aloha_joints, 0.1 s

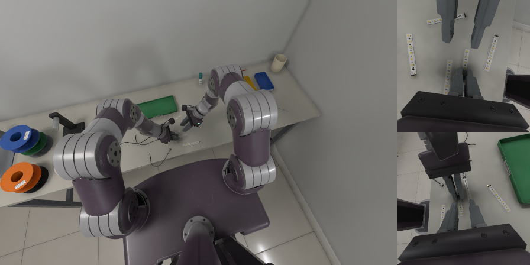R joints 3 38 58 66 -114 -45 -155, 423 -60 74, -3 65 -76, 100 5 0, 28. L joints -13 41 63 64 85 30 25, 403 -2 17, 3 -51 -86, -100 -6 0, 11. Torso joints 754. Camera 2 -19 849, 42 -13 -90, -29 -96 0
[-0.223, 0.710, 1.101, 1.109, 1.477, 0.518, 0.438, 0.12, 0.045, 0.663, 1.016, 1.149, -1.987, -0.791, -2.704, 0.30, 0.754]

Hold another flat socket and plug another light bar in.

[-0.196, 0.679, 1.097, 1.138, 1.453, 0.542, 0.439, 0.00, 0.013, 0.679, 1.020, 1.133, -1.957, -0.780, -2.704, 0.30, 0.754]
